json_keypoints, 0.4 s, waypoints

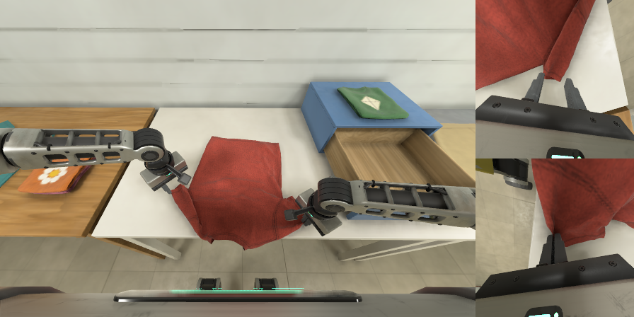R 276 -221 801, 3 -6 -100, 89 45 0, 2. L 375 210 855, 6 4 -100, -70 71 -1, 40. Base. Head 0 52. Camera 115 0 1326, 62 0 -78, 0 -100 0
{"right": {"points": [271.6, -213.8, 920.3, 265.7, -226.3, 800.6, 285.7, -216.3, 800.6]}, "left": {"points": [367.9, 205.1, 974.6, 353.7, 231.7, 854.6, 396.0, 188.6, 855.2]}, "base": [0.0, 0.0, 0.000], "head": [0.001, 0.900]}

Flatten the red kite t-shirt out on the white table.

{"right": {"points": [271.8, -214.0, 920.5, 266.3, -226.3, 800.8, 285.4, -216.7, 800.8]}, "left": {"points": [368.6, 202.1, 982.2, 354.2, 228.8, 862.2, 396.5, 185.7, 862.7]}}
